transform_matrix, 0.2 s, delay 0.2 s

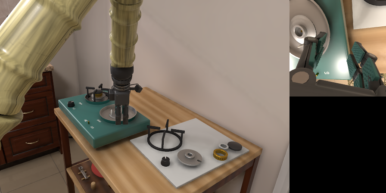R 670 -102 125, 17 17 -97, -69 -68 -24, 56. Camera 19 -689 602, 74 53 -40, 60 -80 3
matrix: 0.701 -0.693 0.168 0.670 -0.713 -0.680 0.169 -0.102 -0.003 -0.238 -0.971 0.125; gripper: 0.056

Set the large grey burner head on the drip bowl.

matrix: 0.969 -0.245 0.036 0.682 -0.247 -0.952 0.181 -0.171 -0.010 -0.184 -0.983 0.120
